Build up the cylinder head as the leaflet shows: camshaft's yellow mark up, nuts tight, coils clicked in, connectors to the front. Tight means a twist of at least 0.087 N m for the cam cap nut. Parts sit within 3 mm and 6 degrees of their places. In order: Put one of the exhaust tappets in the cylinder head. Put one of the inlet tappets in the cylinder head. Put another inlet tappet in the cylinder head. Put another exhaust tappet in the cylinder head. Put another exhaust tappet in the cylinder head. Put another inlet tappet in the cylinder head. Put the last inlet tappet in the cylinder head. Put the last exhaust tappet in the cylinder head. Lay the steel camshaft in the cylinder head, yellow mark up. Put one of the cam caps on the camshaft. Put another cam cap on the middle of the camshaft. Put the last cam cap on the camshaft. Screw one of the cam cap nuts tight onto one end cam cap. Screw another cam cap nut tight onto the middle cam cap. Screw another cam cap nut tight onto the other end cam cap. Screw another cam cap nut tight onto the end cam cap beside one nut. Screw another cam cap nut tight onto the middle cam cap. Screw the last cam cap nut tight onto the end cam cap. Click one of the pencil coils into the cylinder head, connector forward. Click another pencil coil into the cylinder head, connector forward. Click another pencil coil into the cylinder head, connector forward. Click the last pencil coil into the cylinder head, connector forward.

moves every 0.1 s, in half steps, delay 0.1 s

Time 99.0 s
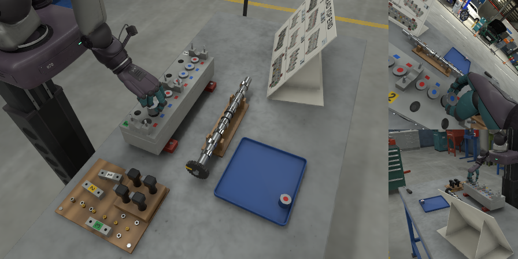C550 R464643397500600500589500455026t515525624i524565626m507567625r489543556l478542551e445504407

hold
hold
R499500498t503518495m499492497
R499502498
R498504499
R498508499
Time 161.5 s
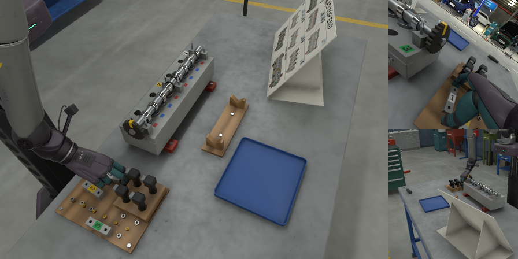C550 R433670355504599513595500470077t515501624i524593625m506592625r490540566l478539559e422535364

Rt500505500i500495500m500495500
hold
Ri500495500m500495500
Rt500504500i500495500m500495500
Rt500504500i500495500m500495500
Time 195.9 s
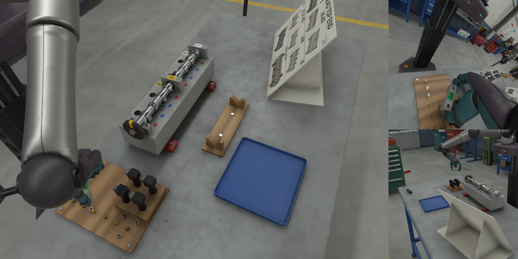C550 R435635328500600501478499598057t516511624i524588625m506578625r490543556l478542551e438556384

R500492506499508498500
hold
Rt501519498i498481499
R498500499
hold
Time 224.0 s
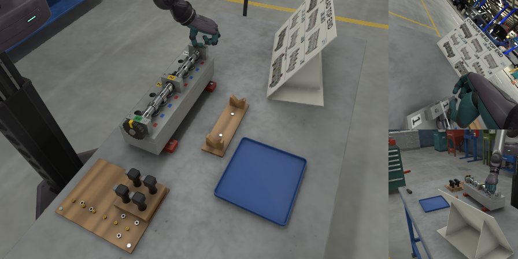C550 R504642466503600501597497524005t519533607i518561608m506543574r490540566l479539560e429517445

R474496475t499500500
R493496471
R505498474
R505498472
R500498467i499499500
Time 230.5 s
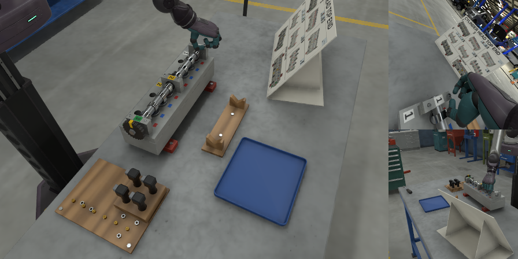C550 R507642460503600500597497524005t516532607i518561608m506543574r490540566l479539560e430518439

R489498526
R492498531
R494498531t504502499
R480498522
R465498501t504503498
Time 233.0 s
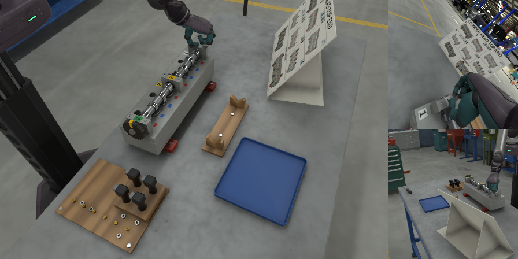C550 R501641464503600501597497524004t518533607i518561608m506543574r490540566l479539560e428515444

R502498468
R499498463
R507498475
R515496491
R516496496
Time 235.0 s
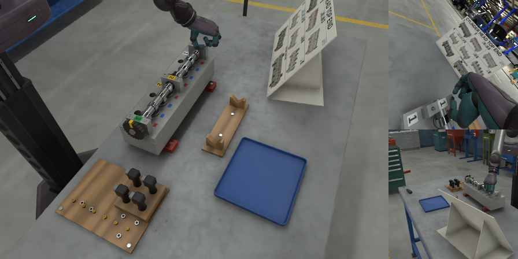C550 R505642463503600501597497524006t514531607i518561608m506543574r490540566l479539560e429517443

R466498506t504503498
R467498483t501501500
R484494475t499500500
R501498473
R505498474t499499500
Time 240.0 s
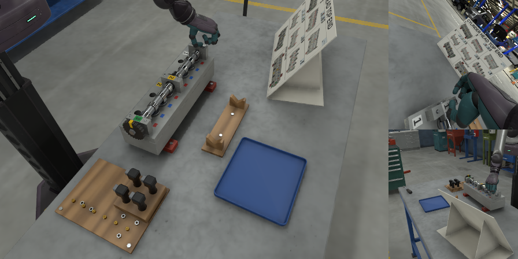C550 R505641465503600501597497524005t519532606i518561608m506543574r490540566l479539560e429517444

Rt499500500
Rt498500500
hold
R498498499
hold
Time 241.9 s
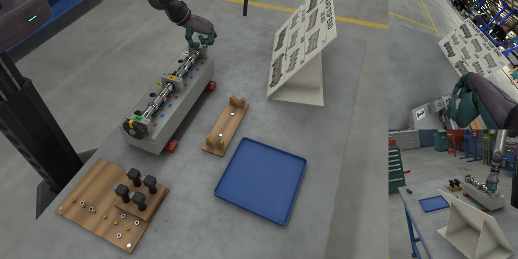C550 R501641464503600501597497524005t518533606i518562609m506543574r490540566l479539560e428515445

R508498471i500499499
R505498464
R505496458
R522496464
R539498471
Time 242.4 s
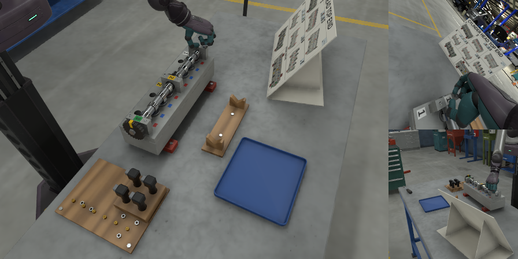C550 R501642463503600501597497525004t518533606i519561608m506543574r490540566l479539560e429516441

R536496480
R516498496i499501500
R493498525
R488498532
R492498531
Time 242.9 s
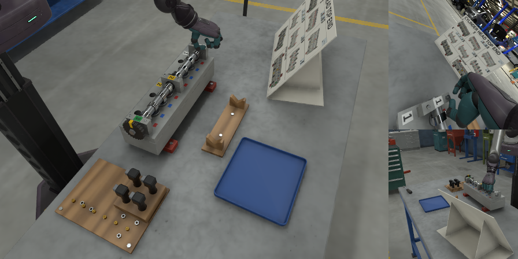C550 R506642460503600500597497523005t516533606i518561607m506543574r490540566l479539560e430517441

R496498532
R482496520t504501499
R468496504
R467498483t501501500
R484496475
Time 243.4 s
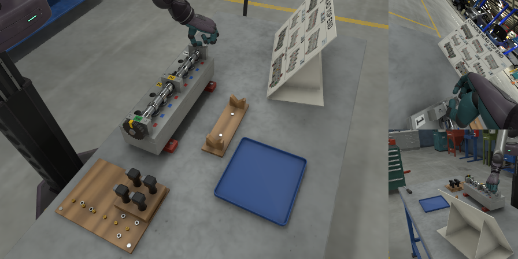C550 R502642465503600501597497524005t518533606i518561607m506543574r490540566l479539560e428516446

R501498471t499500500
R507498473
R503500466i500500501
R502500459
R520500464i499501502
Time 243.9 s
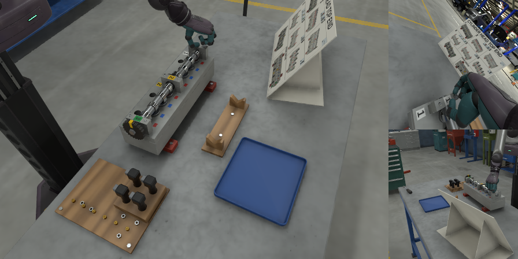C550 R502641463503600501597497525004t517533606i519561607m506543574r490540566l479539560e429515442

R538502473i499501502
R534500482
R520498487i498506504
R498500514i499503501
R491500529i500500499
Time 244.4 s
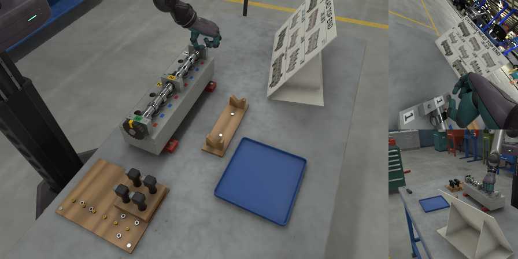C550 R506641459503600501597497523005t517533606i518562609m506543574r490540566l479539560e430517440

R493498533
R493496533
R475496525t506500501
R459498514t508500500
R462498505t510501500
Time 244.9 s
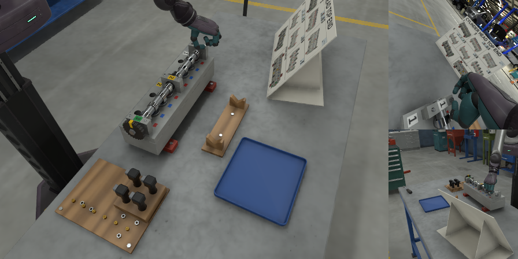C550 R504641463503600501597497523005t513532607i518561608m506543574r490540566l479539560e428516445

R487498480
R503498472t500500499
R508498469t499500500
R502498468
R502498461
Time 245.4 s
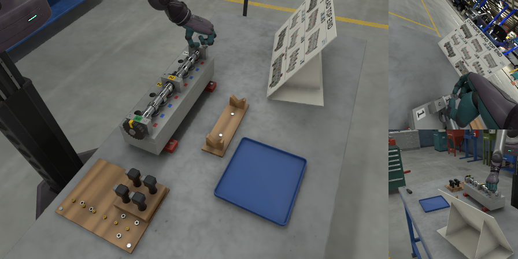C550 R502641463503600501597497525004t518533606i519561607m506543574r490540566l479539560e428515442

R519500466
R536500472
R534500482i498501501
R513500505
R493498527
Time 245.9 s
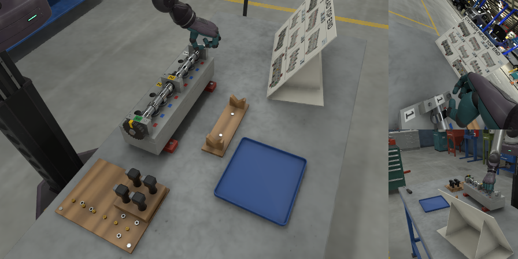C550 R507642458503600501597497523004t518533607i518561608m506543574r490540566l479539560e430518439

R488496532
R492496531
R493498533
R477498525t507500500
R459498514t509501499
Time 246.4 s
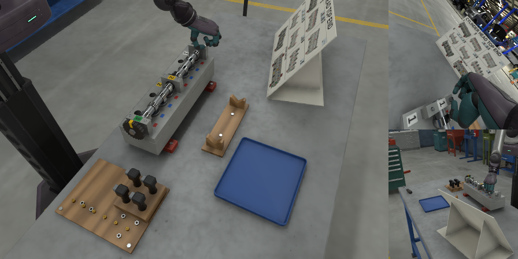C550 R505641462503600500597497523005t510532607i518561608m506543574r490540566l479539560e429517444

R464498505
R485498480
R504498470t499500500
R508498469
R503498466
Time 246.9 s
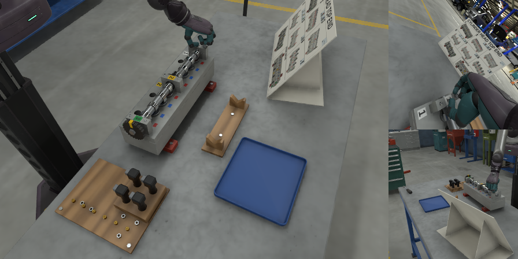C550 R502641464503600501597497525004t518533606i518561608m506543574r490540566l479539560e428516443

R499498463
R505496474
R513496489
R514496493
hold
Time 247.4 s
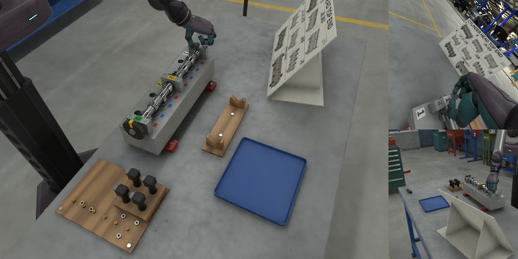C550 R503641462503600500597497524004t518533606i518561608m506543574r490540566l479539560e429516442

hold
hold
hold
hold
R499498498
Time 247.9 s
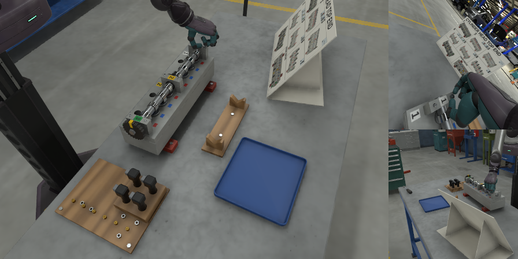C550 R504641462503600501597497524004t518533606i518561608m506543574r490540566l479539560e429516442

R499498498500496500500
R496500499500478500500
R496500501500454500500
R496500499500436500500
R501496498502428501500
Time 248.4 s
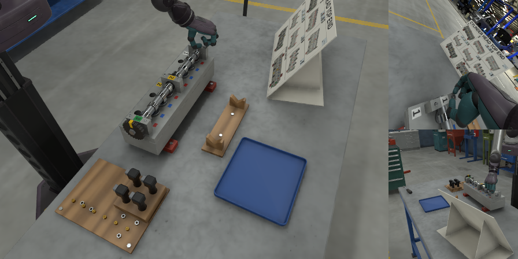C550 R503642463502600500590498543004t518533606i518561608m506543574r490540566l479539560e432519425

R501494498502424501500
R503492497502420499500e490662299
R505492495503418497500e484674353
R505492495503416497500
R501496498502420499500
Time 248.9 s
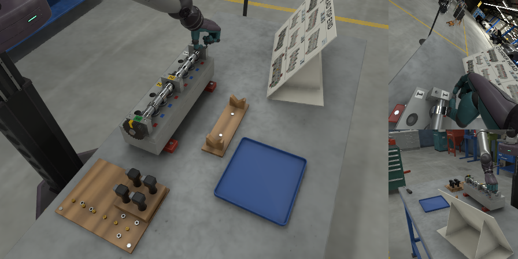C550 R504641463502600502551498586004t518533606i518562608m506543574r490540566l479539560e431549388

R499500498502428501500t500502500i501497500
R498502501502448501500t500504500i501495500
R498502501i501495500
Ri500494499
Rt500499500i500498499
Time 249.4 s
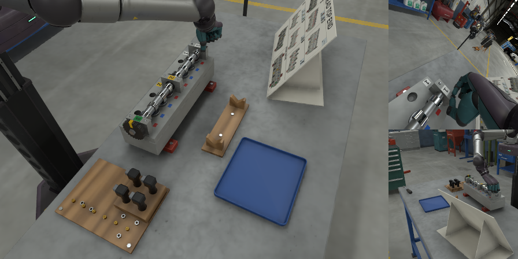C550 R504642463501600503519497598000t518536606i519558609m506543574r490540566l479539560e432561388

Rt501508495i502490494m500500498r500500498l500500498
Rt502516489i504484488m500500497r500500497
Rt503520487i505480485m500500497l501500497
Rm500500497r500500497
R497498497500518500500t503521487i505479485m500500497r500500497l501501497
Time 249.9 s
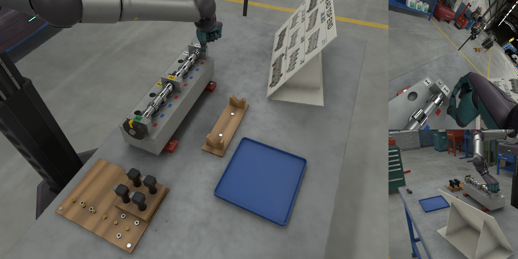C550 R504642463501600503519497598000t518536606i518557608m507544570r490540562l479539556e432561388

R497498497500544500500m500500497
R497498497500568500500t503521486m500500497r500500497l500500498
R497500497500578500500i505479484m500500497l500500498
R494500498500580500500
R494502498500578500500m500500497r500501498l500501498
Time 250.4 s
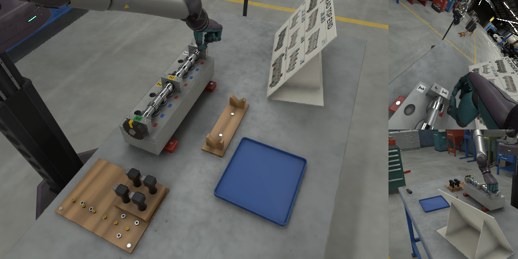C550 R504642462501600502563498577000t517536606i519557608m507544566r490540559l479540553e431545389

R495500497501562498500
R497498497501538498500t503520487i504479485m500501498
R497498497t502510495i502489494m500501500
Rt501500500i499500500m500500502r500499501l500499501
Rt501497500i499502500m500499502
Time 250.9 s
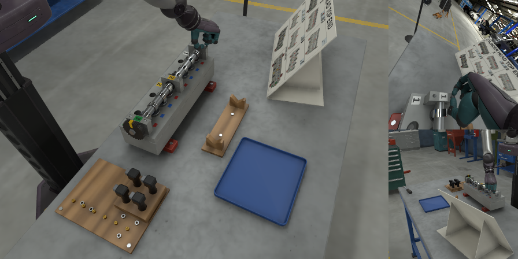C550 R504641462503600502579497561000t516536606i518557609m507544564r490541558l479540552e433528404

Rt501495500i500504499l500500501
Rt501495501
Rt500498500i500503500
Ri500502500m500500502r500500502l500500501
Rm500500505l501499503
Rm500500506r500501504l501498503
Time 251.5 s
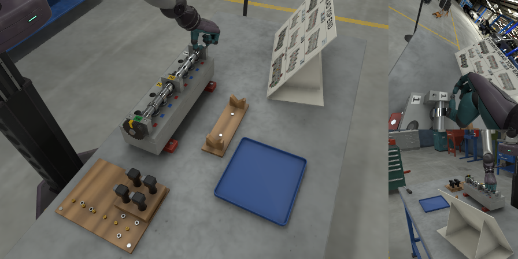C550 R504642462502600502579497561006t517532606i518562608m507543566r490540559l478540554e433528404

Rm500500506r500500504l501498503
R498496499r500500504l500500502
R498492499l500500502
Rr500500502
R496492499m500500501l500500502
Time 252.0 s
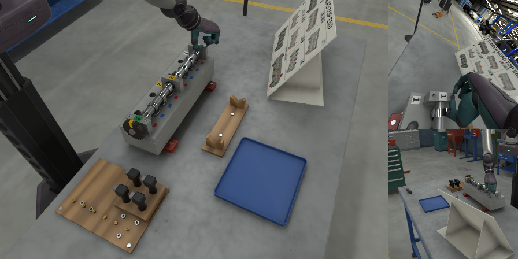C550 R504641462503600502579497561006t517532606i518562608m507543573r491540565l479538558e432528404

hold
hold
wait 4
R498498501
hold
hold
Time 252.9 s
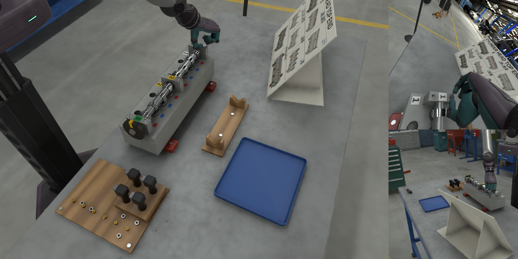C550 R504641462502600502579497561006t517532606i518562608m507543574r491540566l479539559e432528404

hold
R496500499500496500500t501501500i500499500
R496500501500484500500t501502500i500498499
R496500499500468500500t501500500i500499499
R499502498500460500500t499500500
R499504496502460501500t499504500i500496500
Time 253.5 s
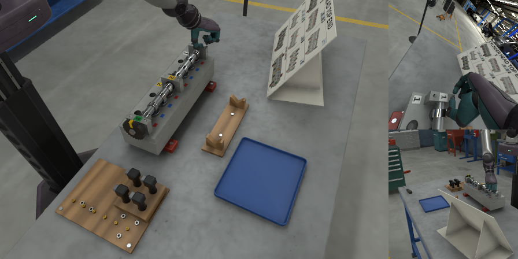C550 R504641463502600502569498572005t518533606i518561607m507543574r491540566l479539559e432537394

R499502498502472501500i500496501
Rt500504500i500496501
R498498501t500498500i500499500
Rt501506496i501493495m500500499r499500499l500501499
Rt502515491i503486490m500500497r500500497l501500498
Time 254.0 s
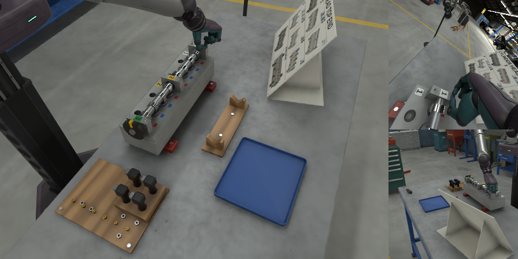C550 R504642462502600502560497580001t517535606i518558608m507543574r491540566l479539559e431545388

R496498499500504500500t503521487i504481487r500500497l501500497
R496500501500526500500t503520487m500500497r500500497l501501497
R494502500498550499500t503521486i504480486m500500497r500500497l501500497
R492502500498566499500m500500497r500500497l500500498
R492502500500568500500m500500497r500500497l500500498
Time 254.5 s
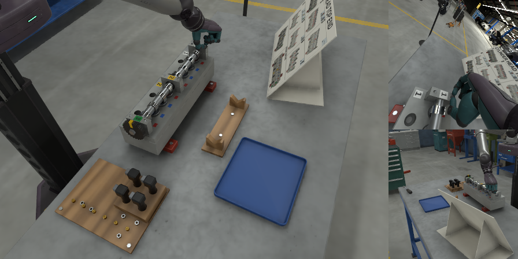C550 R504642462502600502573497569000t516536606i519557608m507543569r490540561l479539555e433531401

R492502500500570500500m500500497r500500497l500500498
R494502498500574500500
R495500497498566499500t506521486m500500497r500501498l500501498
R497498497499544498500
Rt504512493i502487493m500500499
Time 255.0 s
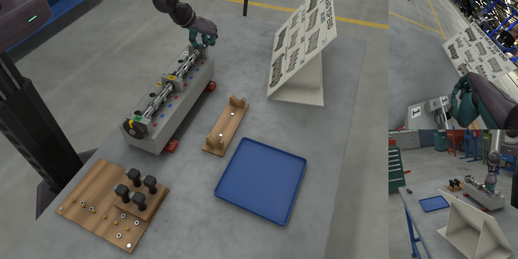C550 R504642462502600501597498526000t513537606i519558608m507543565r491540557l479540552e429517442

Rt501501499i500499499m500500502r500499501l500499501
Rt500498500i499502500m500500502l500499501
Rt499496500i496505499
Rt500496501i499504500
Rt500497500i499503500l501500501
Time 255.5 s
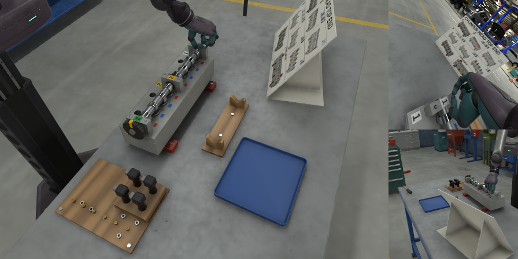C550 R504642462503600501598497521004t514533606i519561608m507543566r491540558l478539553e428517446

Rt502499500m500500504r500500503l500500503
Rm500500506
Rt503500500m499500506
Rr499501504l500500502
R498496499m500500502
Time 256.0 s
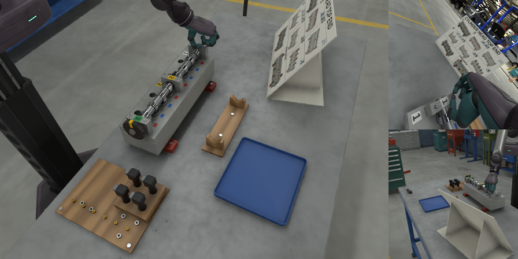C550 R504642462503600501598497521005t517532606i518562608m506543572r491540561l478539556e428517446

R498492499r500501503
Rr500500502l501500502
R496492499r500500502
hold
Rl500500501
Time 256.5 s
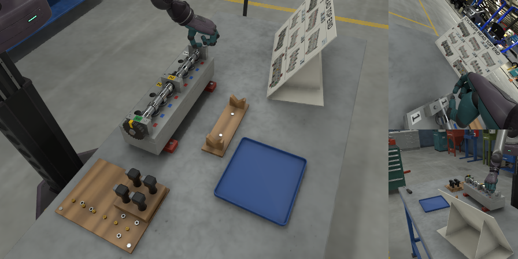C550 R504641462503600501598497521006t517532606i518562608m507543574r490540566l479539558e428516446

Rl500500501
hold
R499496498t500498501i499501500
R497472497
R494446490t500498500
R480432464500502500500
R463438428500504500500
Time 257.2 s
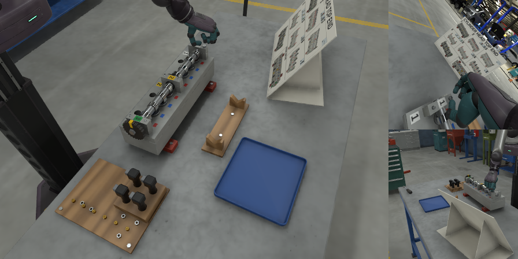C550 R504635462503600501598497521008t517530607i518563608m507543574r490540566l479539559e425510443

R448458396499506502500
R442478380499506502500
R440494373501506502500
R438500372502506501500
R436500372500506500500
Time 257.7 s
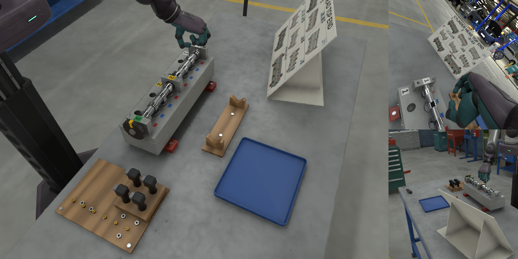C550 R493629439503600500599497517008t517530606i518563608m507543574r490540566l479539559e420501425

R436500372500506500500e476482409
R436500372499506502500
R438500372499506502500
R438500372499506502500
R438500370499506502500
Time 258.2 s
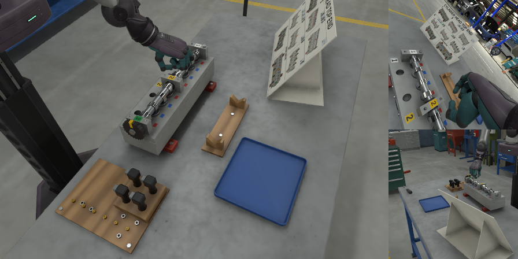C550 R479629409502600500599498512008t517530606i518563608m507543574r490540566l479539559e414498405

R436500370501508502500
R438500372502508501500
R436500372
R438502372500506500500
R438500370499506502500e401522386
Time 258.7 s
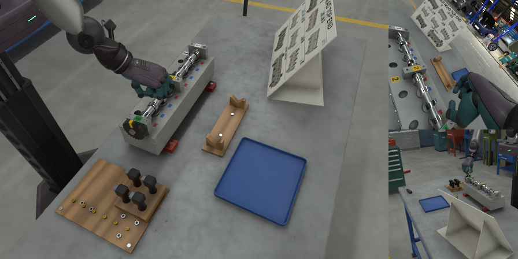C550 R467629385501600500600499507008t517530606i518563608m507543574r490540566l479539559e399499380

R438500370499508502500e397526397
R438500370500508500500e416520427
R438502370500508500500e452508463
R439506375500506500500e485506486
R444514374499508502500e501512488
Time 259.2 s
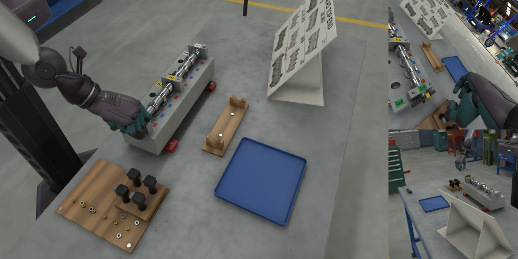C550 R453630354501600500600499501008t517530606i518563608m507543574r490540566l479539559e384502366

R454528374499508502500e508532477
R464544375499508502500e511552466
R475560380500508500500
R484574384500510500500
R492586395498512499500
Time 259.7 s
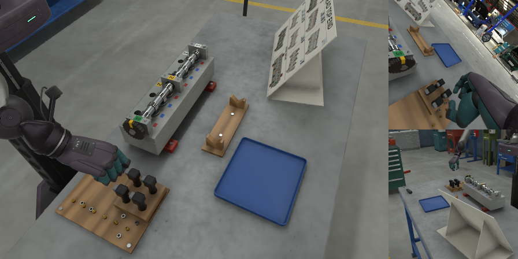C550 R447638330500600501600500496008t517530606i518563608m507543574r490540566l479539559e387513359

R497598406498512499500
R499610432e514616454
R499616456e506614460
R499604481e504600470
R500582494e499578479
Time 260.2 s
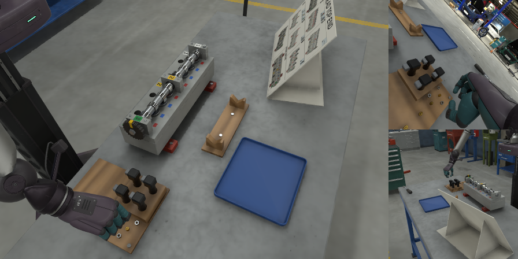C550 R446661313500600501600500490008t517530606i518563608m507543574r490540566l479539559e390537350

R500548500e499546489
R499522502e496524493
hold
hold
hold
